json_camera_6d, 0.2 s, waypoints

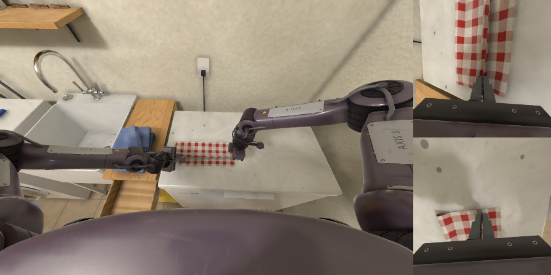R 145 101 723, -3 55 83, -7 83 -55, 2. L -151 98 729, 22 1 98, -6 100 0, 2. Base. Head 0 56. Camera 1542, 0 -56 -83
{"right": {"position": [0.145, 0.101, 0.723], "rotation": [0.997, 0.080, -0.013, -0.074, 0.831, -0.552], "gripper": 0.002}, "left": {"position": [-0.151, 0.098, 0.729], "rotation": [0.975, 0.055, -0.217, -0.055, 0.998, 0.005], "gripper": 0.002}, "base": [0.000, 0.000, 0.000], "head": [0.000, 0.978]}

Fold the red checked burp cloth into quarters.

{"right": {"position": [0.145, 0.102, 0.723], "rotation": [0.997, 0.079, -0.014, -0.073, 0.830, -0.552], "gripper": 0.003}, "left": {"position": [-0.152, 0.100, 0.728], "rotation": [0.976, 0.061, -0.210, -0.060, 0.998, 0.012], "gripper": 0.000}, "base": [0.000, 0.000, 0.000], "head": [0.000, 0.978]}
